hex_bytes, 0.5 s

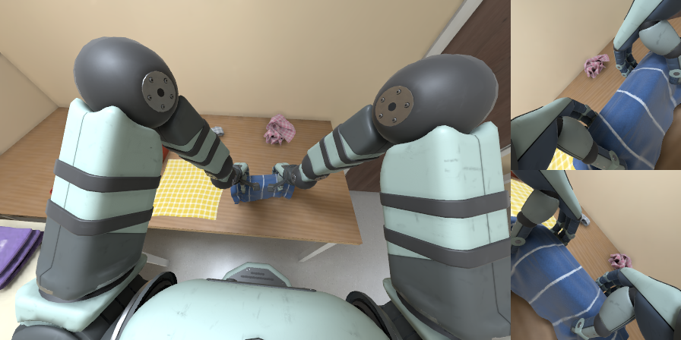R 82 561 339, -13 99 -2, -16 -1 99, 55, tips 13 3 104, 17 71 106, 3 69 105, -11 68 102. L -38 560 340, 13 99 -2, -13 0 -99, 50, tips 14 8 104, 17 -56 106, 3 -52 106, -10 -48 103. Base. Head 5 55. Camera 640, 0 82 57, 100 0 0

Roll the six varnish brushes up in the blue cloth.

72D78583A77C7DF8238128008008008008008008008008008008008008D28118728967D8862906800800800800800800800800800800800800800800800800800
